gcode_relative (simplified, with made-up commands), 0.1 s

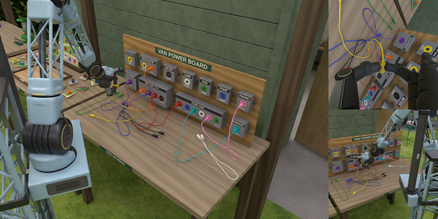R 398 545 223, 48 49 -72, 32 67 67, 6, tips 0 -18 157, 30 107 171, 0 12 160, -30 93 177. Base. Camera 178 -888 985, 29 79 -54, 94 -34 1

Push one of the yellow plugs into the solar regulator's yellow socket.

G91 G1 X1.7 Y0.9 Z0.6 A0.3 B-0.2 C0.5 S0.0
M100 (thumb) 0.0 -2.0 2.0
M100 (middle) 0.0 5.0 4.0
M100 (ring) 0.0 1.2 -0.9
